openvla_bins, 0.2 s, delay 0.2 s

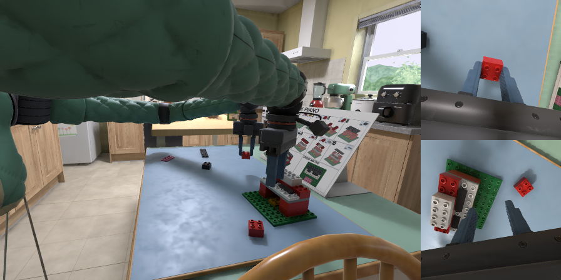R 156 90 489, -3 97 22, -61 16 -78, 48. L 139 49 802, -3 97 22, 99 5 -8, 31. Camera 309, 3 -97 -22

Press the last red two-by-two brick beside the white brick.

121 133 121 127 157 135 110 135 128 105 129 115 126 48
